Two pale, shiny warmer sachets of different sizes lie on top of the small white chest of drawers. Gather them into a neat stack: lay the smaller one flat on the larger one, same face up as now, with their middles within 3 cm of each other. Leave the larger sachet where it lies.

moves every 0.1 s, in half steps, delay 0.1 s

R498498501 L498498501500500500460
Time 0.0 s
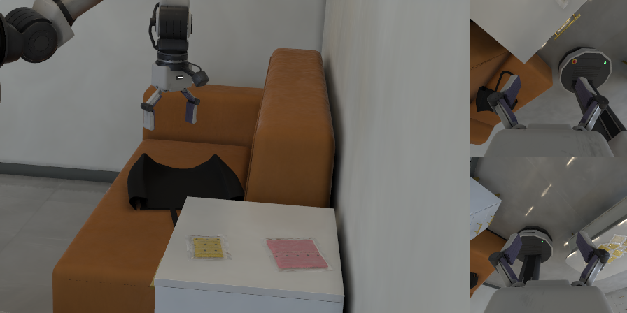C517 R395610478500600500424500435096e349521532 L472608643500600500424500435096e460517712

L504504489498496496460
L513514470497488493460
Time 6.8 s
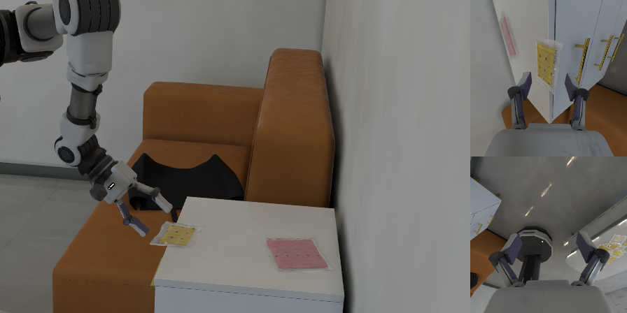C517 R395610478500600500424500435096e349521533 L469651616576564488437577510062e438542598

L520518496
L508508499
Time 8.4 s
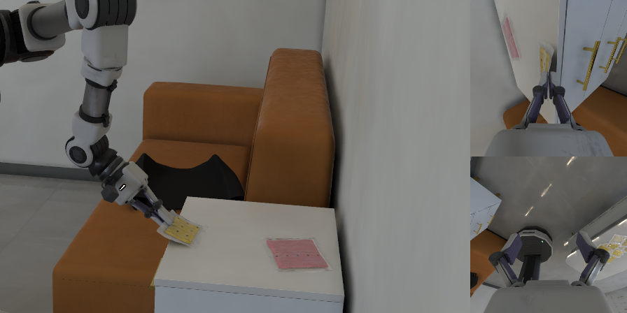C517 R395610478500600500424500435096e349520533 L474648614576564488436576510003e443537604

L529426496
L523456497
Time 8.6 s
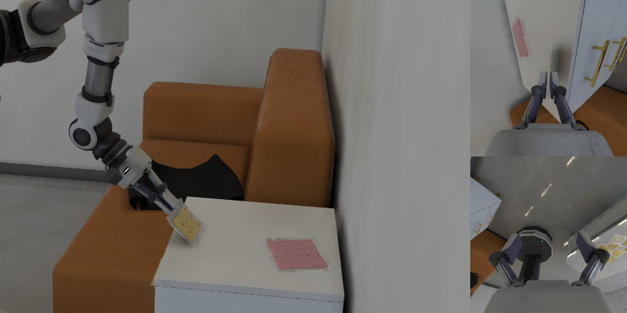C517 R395610478500600500424500435096e349521533 L476639614575565488436576510005e443526609

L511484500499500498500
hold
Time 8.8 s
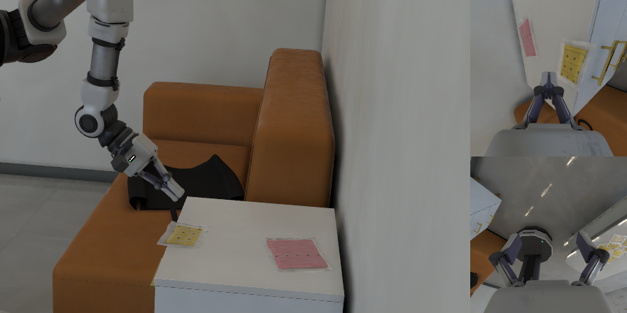C517 R395610478500600500424500435096e349521533 L479634613575565488436576510000e444520614

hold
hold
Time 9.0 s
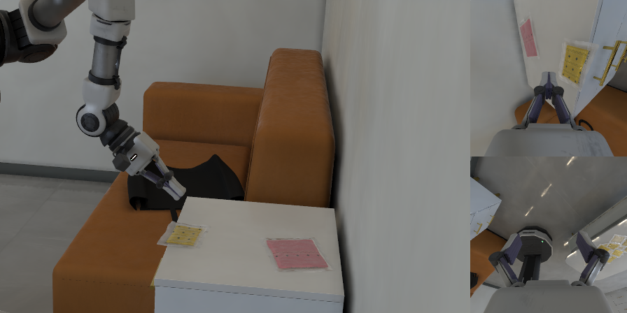C517 R395610478500600500424500435096e349521533 L479634613576564488437577510000e444520614

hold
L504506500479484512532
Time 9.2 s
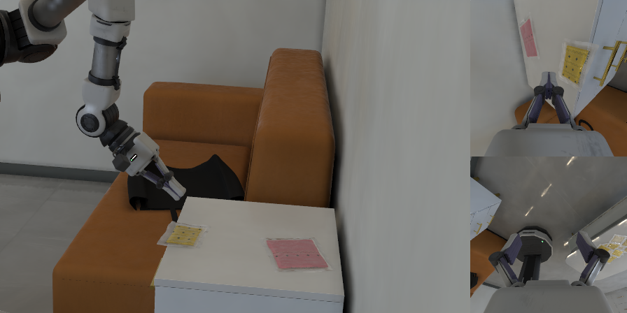C517 R395610478500600500424500435096e349521533 L479634613576564488437577510000e444521614

L511516500456468524500
L517524499437450536500
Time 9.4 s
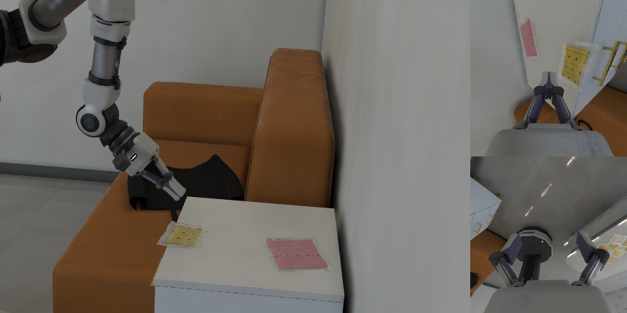C517 R395610478500600500424500435096e349521533 L479634613575565488435576505000e445520615

L520528500432438543500
L519530498433430547500
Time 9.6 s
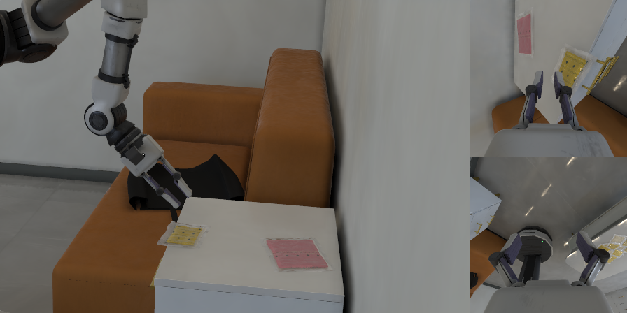C517 R395610478500600500424500435096e349521533 L481636613569570485428566480031e451520622

L519532498437426550500
L519538498441424550500
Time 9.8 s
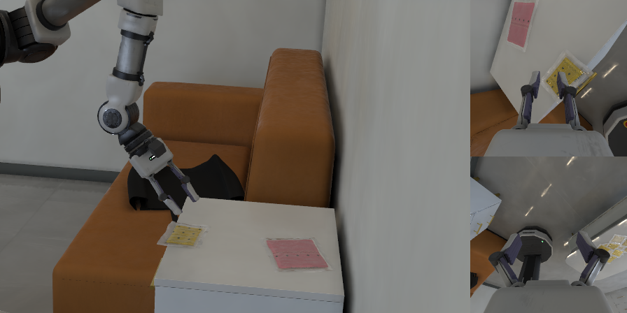C517 R395610478500600500424500435096e349521533 L483640613562577484428547449032e457520630

L519542498449424549500
L511546500467444534500
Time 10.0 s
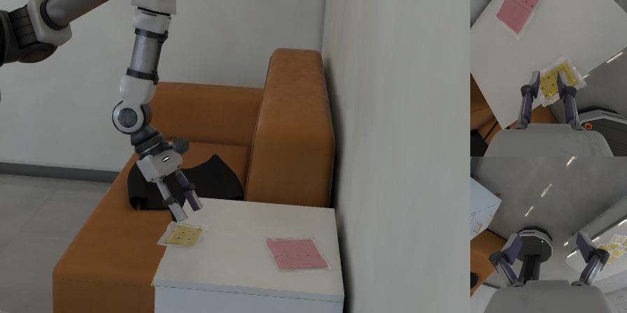C517 R395610478500600500424500435096e349521533 L485643612553583482439522424032e462521637

L504544500482468519500
L500536500
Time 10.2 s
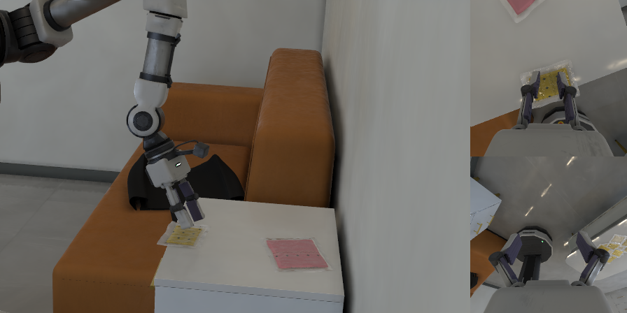C517 R395610479500600500424500435096e349521533 L487648612545587481456504411032e466524640

L498524501
L498510501500500500500
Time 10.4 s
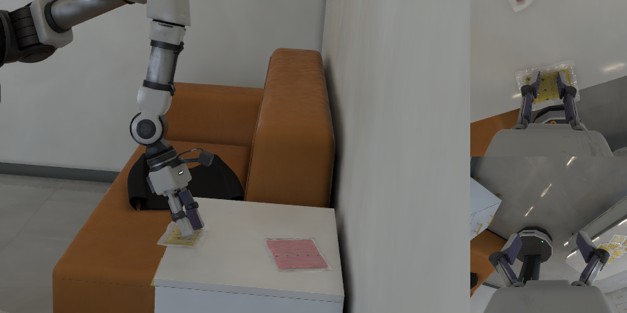C517 R395610478500600500424500435096e349521533 L487652612543588481460500408032e467527639

hold
hold
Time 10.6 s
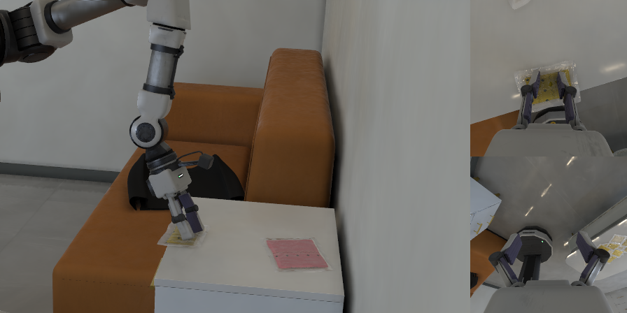C517 R395610478500600500424500435096e349520533 L487653612544588481460500408032e467528639

hold
L490504507500496500500
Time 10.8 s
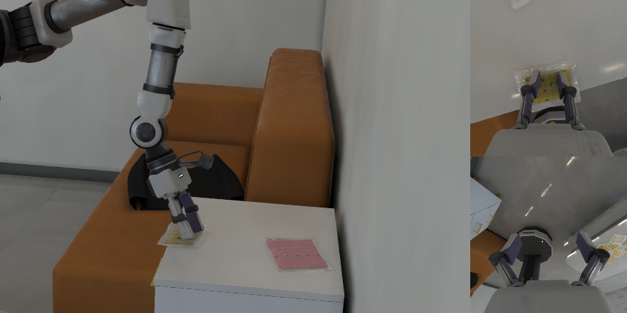C517 R395610478500600500424500435096e349521533 L487653612544588481461500408032e467528639

L484504514500490500500
L479504516501488502500
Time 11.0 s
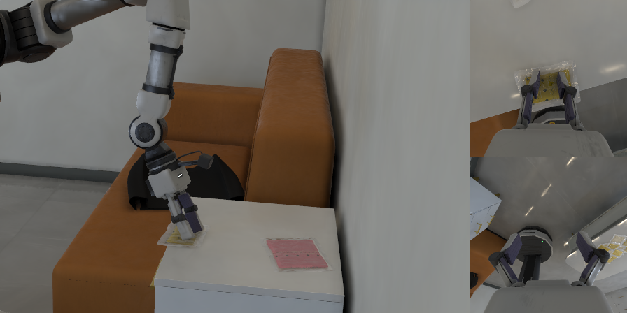C517 R395610478500600500424500435096e349521533 L487653613544588482462500407032e467528638

L479504516501488502500
hold
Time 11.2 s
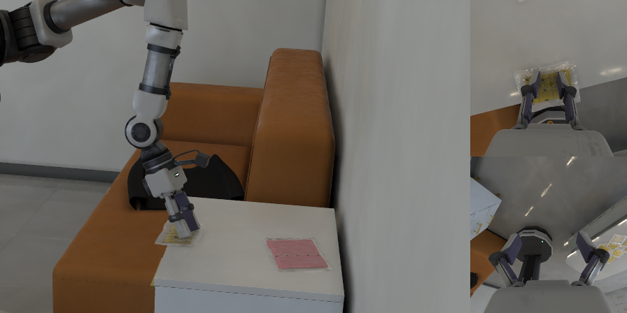C517 R395610478500600500424500435096e349521533 L485653614545588484466500406032e467528637

L492504508
L495504504
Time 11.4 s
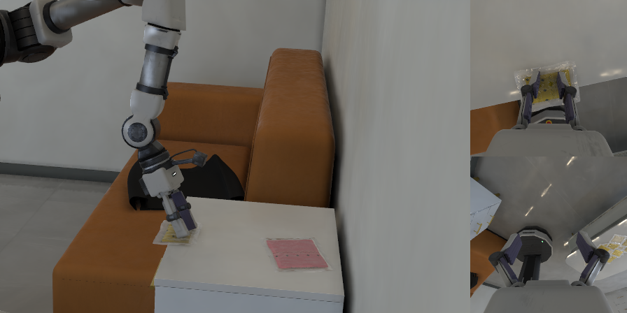C517 R395610478500600500424500435096e349521533 L484653615545588485468500405032e466528636

hold
hold
L497486503
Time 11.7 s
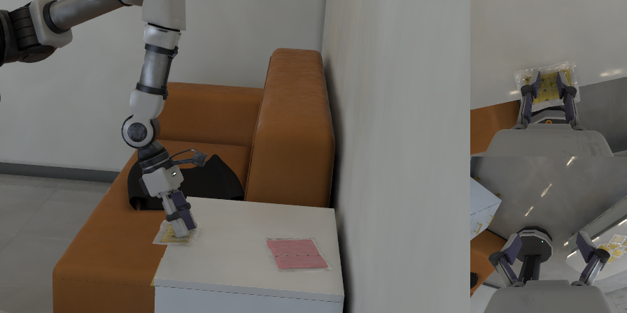C517 R395610478500600500424500435096e349521533 L484653615545588485468500405032e466528636

L496468502504504498530
L481456502516524482500
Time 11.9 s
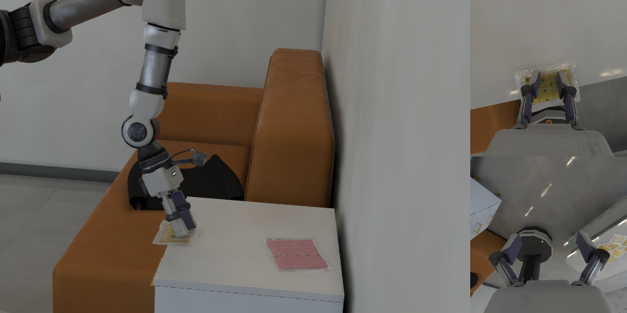C517 R395610478500600500424500435096e349521533 L484653615545588485468500405032e466527637

L460460503530550465500
L443472505546568451500
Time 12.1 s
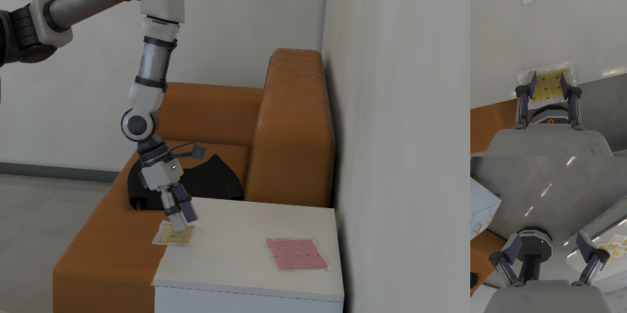C517 R395610478500600500424500435096e349521533 L484650615545588485467501406045e464524637

L436482504559574446500
L433492506569572443500
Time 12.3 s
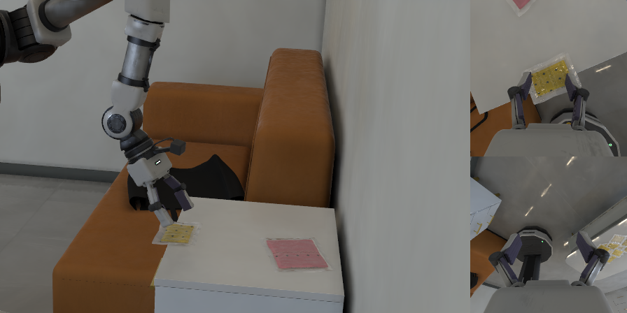C517 R395610479500600500424500435096e349521533 L478645615557581486446523419062e457523626

L433498506577568442500
L441508506583562446500
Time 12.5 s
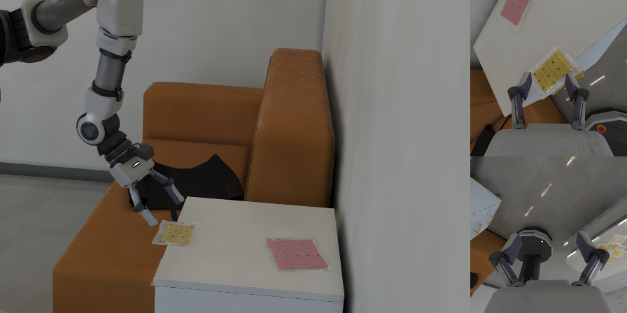C517 R395610478500600500424500435096e349521533 L472645616568573488436550442062e445528609

L456518504583552450500
L490530502559532465500
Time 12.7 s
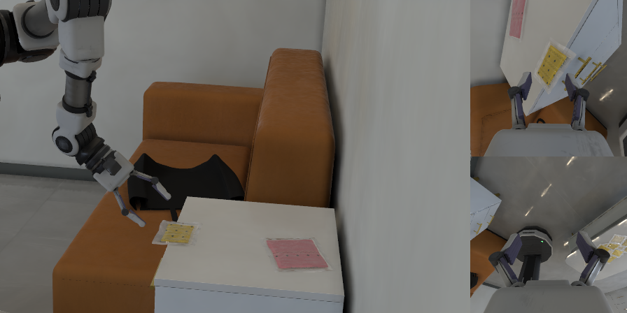C517 R395610478500600500424500435096e349521533 L466645616578562491438574473062e429538595

L518538501529516483500
L525530502
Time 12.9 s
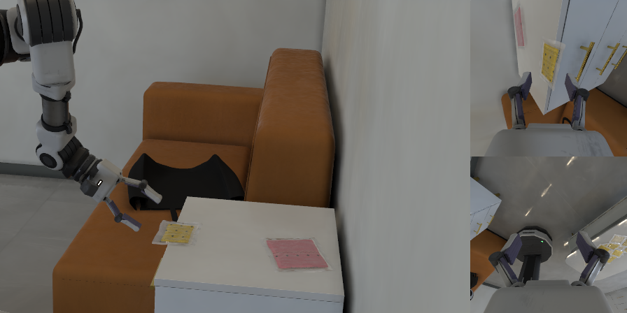C517 R395610478500600500424500435096e349520533 L463648616585553493447585499062e421547588

hold
L501500502500500500500
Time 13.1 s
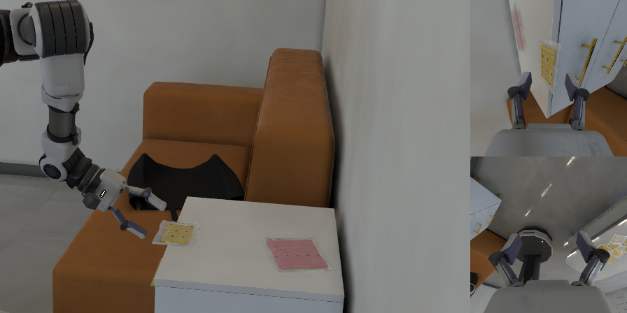C517 R395610478500600500424500435096e349521533 L467651616585552494448586504062e427551590

hold
hold
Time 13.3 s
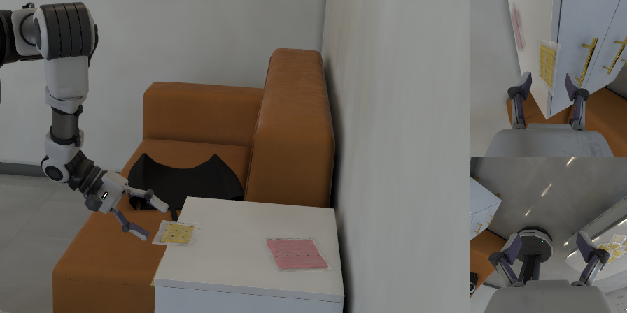C517 R395610478500600500424500435096e349520533 L467652616585552494448586504062e428551590

L519512498
L535522495
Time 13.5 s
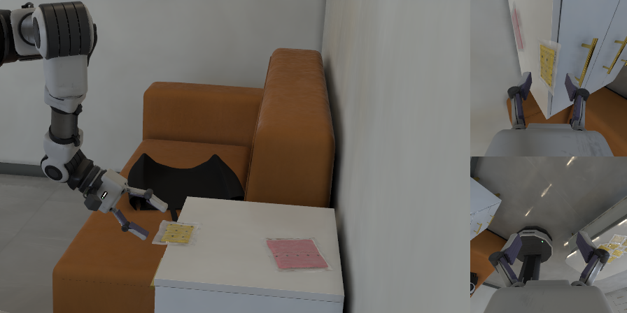C517 R395610478500600500424500435096e349520533 L467651616585552494449586504062e428551590

L537522499
L524514500
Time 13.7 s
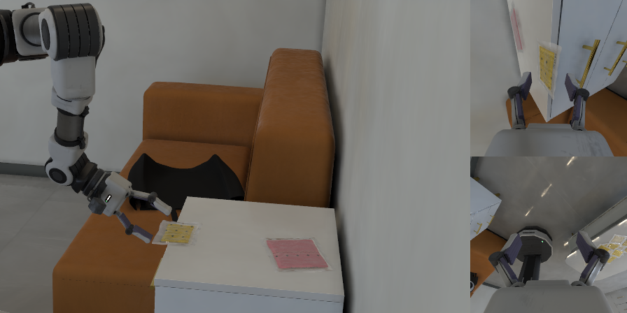C517 R395610478500600500424500435096e349521533 L469653616585552494448586504062e433552592

L512506501499500498500
hold
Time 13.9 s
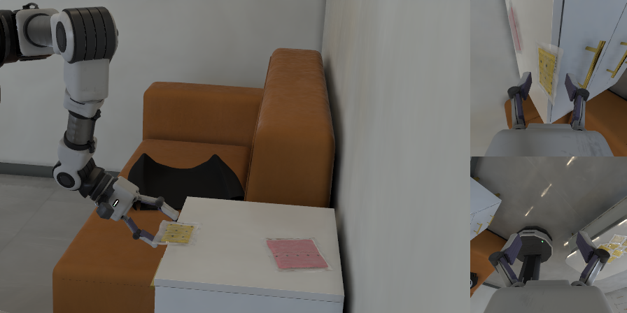C517 R395610478500600500424500435096e349521533 L473655616585552494448586504062e437553594

hold
L498498501500500500460
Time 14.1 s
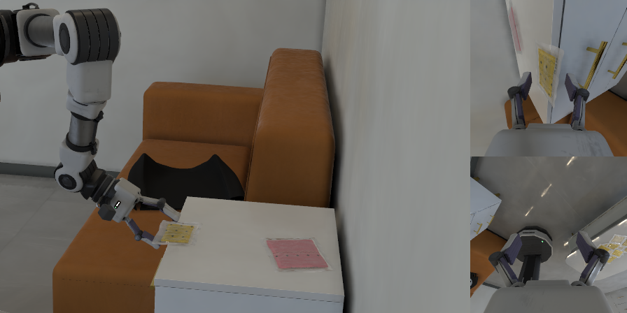C517 R395610478500600500424500435096e349520533 L474656616586551494449586504062e438554595

L498498501500500500460
L498498501500500500460
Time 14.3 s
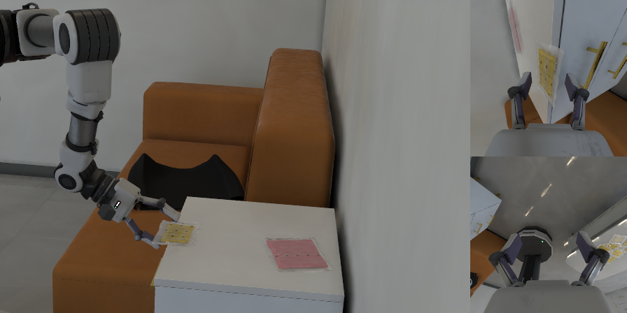C517 R395610478500600500424500435096e349520533 L474656616586551494449586504062e438554595

L499498503500500500460
L499500503500500500476
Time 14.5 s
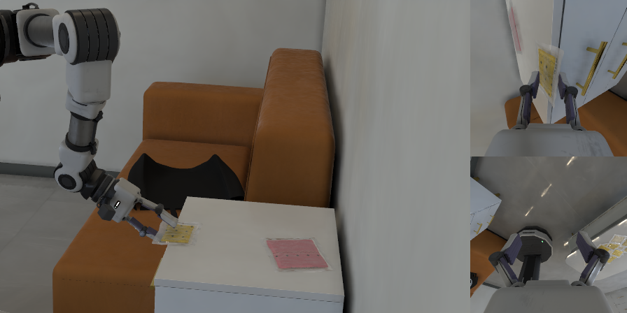C517 R395610478500600500424500435096e349521533 L473656616586551494449586504024e438554595

hold
L500496500
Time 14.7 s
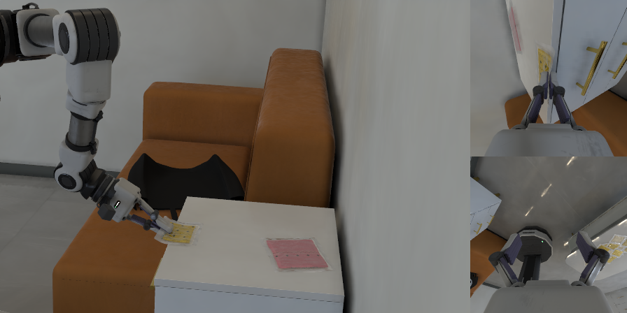C517 R395610478500600500424500435096e349521533 L473656616586551494449586504001e438554595

L500478500
L503458501
